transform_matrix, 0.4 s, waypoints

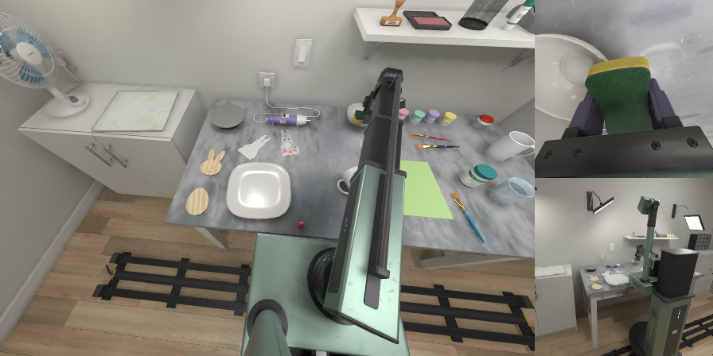R 761 -227 107, 0 0 -100, -99 11 0, 53. Base. Head 6 59. Camera 23 177 686, 52 5 -85, 10 -100 0
matrix: -0.111 -0.994 -0.004 0.761 -0.994 0.111 0.001 -0.227 -0.001 0.004 -1.000 0.107; gripper: 0.053
base: 0.000 0.000 0.000
head: 0.100 1.024

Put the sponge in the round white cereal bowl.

matrix: -0.345 -0.939 0.001 0.834 -0.939 0.345 0.004 -0.241 -0.004 0.000 -1.000 0.107; gripper: 0.051
